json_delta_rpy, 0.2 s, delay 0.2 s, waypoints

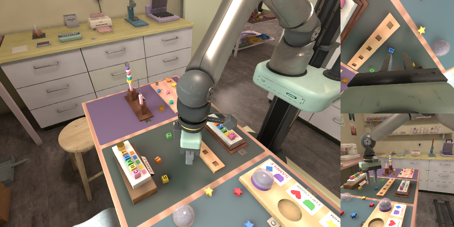R 656 154 58, -1 1 -100, 61 79 0, 30. Camera 859 415 495, -36 -67 -65, -87 49 -2

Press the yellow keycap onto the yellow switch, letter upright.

{"arm": {"position": {"x": 35.7, "y": 0.7, "z": -6.0}, "rotation": {"roll": -0.3, "pitch": -0.4, "yaw": 9.5}}}
